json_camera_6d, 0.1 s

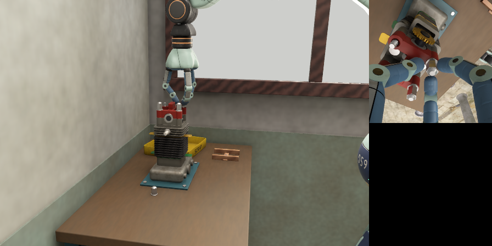R -6 -70 998, 0 97 25, 99 4 -15, 19, tips 0 -18 146, 15 10 147, -14 9 146. Base. Camera 411, 1 -97 -25
{"arm": {"position": [-0.006, -0.070, 0.998], "rotation": [0.153, -0.251, 0.956, 0.988, 0.038, -0.148], "gripper": 0.019, "thumb": [0.000, -0.018, 0.146], "index": [0.015, 0.010, 0.147], "middle": [-0.014, 0.009, 0.146]}, "base": [0.000, 0.000, 0.000]}

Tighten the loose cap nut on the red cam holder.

{"arm": {"position": [-0.006, -0.075, 0.997], "rotation": [-0.134, -0.254, 0.958, 0.991, -0.032, 0.130], "gripper": 0.019, "thumb": [0.000, -0.018, 0.147], "index": [0.015, 0.010, 0.147], "middle": [-0.015, 0.009, 0.146]}, "base": [0.000, 0.000, 0.000]}
